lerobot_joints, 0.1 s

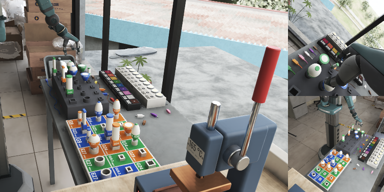R joints -96 45 110 -12 0, -19 559 228, 0 0 -100, -11 99 0, 39, tips 15 10 125, 16 84 125, 6 44 74. Torso joints 937. Base. Camera 1708 208 787, -81 41 -42, 41 91 10
{"j1.pos": -96.4, "j2.pos": 44.9, "j3.pos": 110.2, "j4.pos": -12.4, "j5.pos": 0.3, "grip.pos": 41, "thumb_x.pos": 15.3, "thumb_y.pos": 9.8, "thumb_z.pos": 124.5, "index_x.pos": 15.7, "index_y.pos": 83.7, "index_z.pos": 125.5, "middle_x.pos": 6.0, "middle_y.pos": 43.8, "middle_z.pos": 74.0, "t1.pos": 936.6, "forward.pos": 0.0, "left.pos": 0.0, "turn_left.pos": 0.0}

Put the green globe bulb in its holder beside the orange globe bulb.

{"j1.pos": -96.3, "j2.pos": 44.9, "j3.pos": 110.2, "j4.pos": -12.5, "j5.pos": 0.3, "grip.pos": 41, "thumb_x.pos": 15.2, "thumb_y.pos": 9.1, "thumb_z.pos": 124.4, "index_x.pos": 15.7, "index_y.pos": 83.7, "index_z.pos": 125.5, "middle_x.pos": 6.2, "middle_y.pos": 43.9, "middle_z.pos": 74.1, "t1.pos": 936.6, "forward.pos": -12.8, "left.pos": 0.0, "turn_left.pos": 0.0}
